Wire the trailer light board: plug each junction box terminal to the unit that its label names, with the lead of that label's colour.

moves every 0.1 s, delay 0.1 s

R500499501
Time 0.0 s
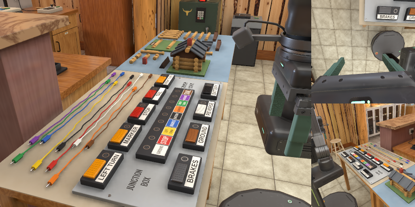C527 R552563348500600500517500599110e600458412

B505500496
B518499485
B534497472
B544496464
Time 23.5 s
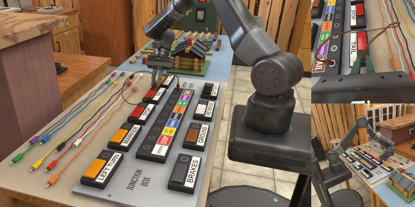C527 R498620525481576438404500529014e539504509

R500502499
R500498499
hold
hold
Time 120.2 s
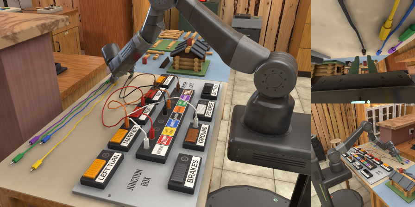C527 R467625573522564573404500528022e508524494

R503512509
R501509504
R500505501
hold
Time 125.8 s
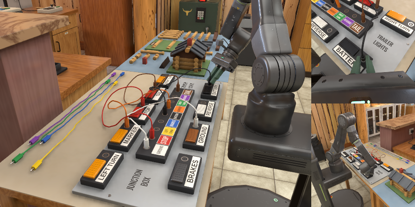C527 R559620535442576470453500588014e585490514

hold
R501498499500500499510
R501498499500500499508
hold
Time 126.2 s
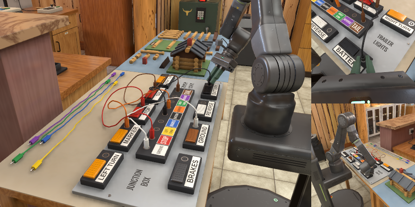C527 R559620535443577470453500588014e585490514

hold
R501498500
R504492502
R508484504
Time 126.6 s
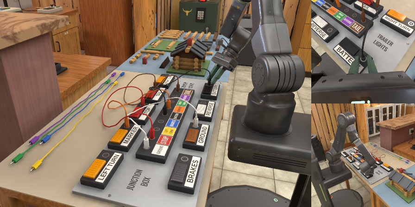C527 R560619535444577470453500588022e585489514

R509475504
R507467504
R498460503502500500500
R485459502505499499500
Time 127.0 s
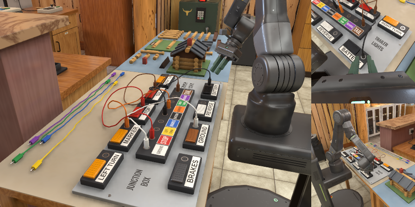C527 R562605538443577471453499588022e588482502

R465468501511497497500
R450480500517495495500
R443488500522494493500
R442492500524494491500
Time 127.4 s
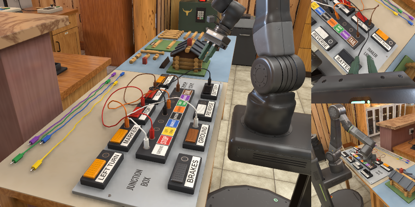C527 R543595538451586487447482583022e580474483

R442495500524493489500
R443497500524493488500
R443498500524492487500
R442498500523492487500
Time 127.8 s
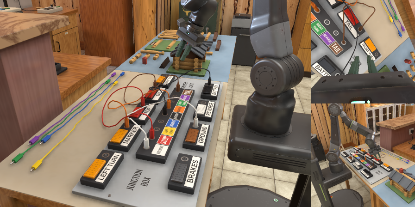C527 R519593538467593515433466567022e571473472

R441500500522492486500
R441501499521492484500
R440503500520492483500
R441504501520492483500
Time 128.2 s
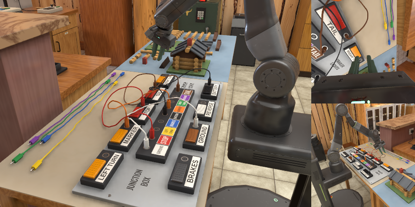C527 R493593537486590541418466547022e553478471

R443507501519493481500
R444509502517494480500
R446513503516494480500
R448517503515494480500
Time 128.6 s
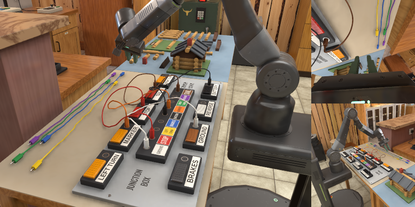C527 R468597538506578563406482531022e527493470

R453524504512496482500
R459529506509497485500
R471532507506498491500
R483532506503499497500
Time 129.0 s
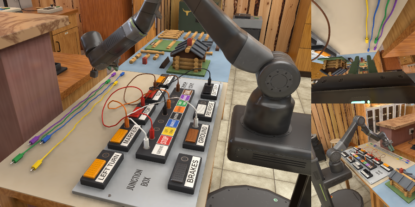C527 R450609540519565574403500525022e506515471

R493527505
R497521504
R500511502500500500500
R501504500
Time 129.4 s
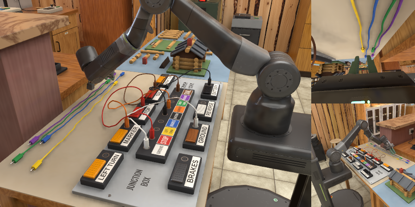C527 R447619541519564574403500525022e502522472

hold
hold
R504504513
R508511526500499501500
R510517530
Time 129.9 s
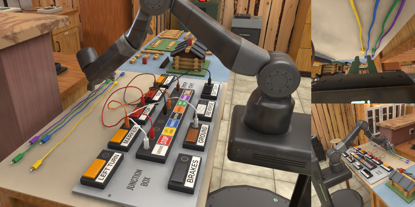C527 R448620545519564574403500525022e501524476

R509519525
R506517516
R504513508
R502506502
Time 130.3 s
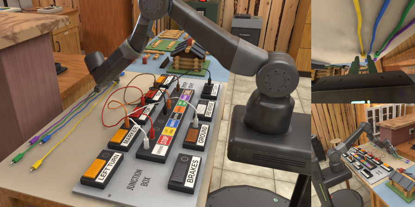C527 R451628554518564574403500524022e500529482

R501501500
R501502500499500500479
hold
hold
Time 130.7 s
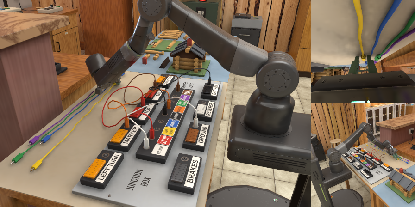C527 R451629555518565574403499524021e500529482

hold
hold
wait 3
R500491498
R500480495
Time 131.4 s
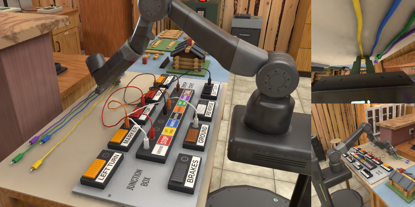C527 R452629555518565574403500524014e501529482

R502470490499500501500
R504464485497500502500
R507459478493500504500
R511457472489501507500
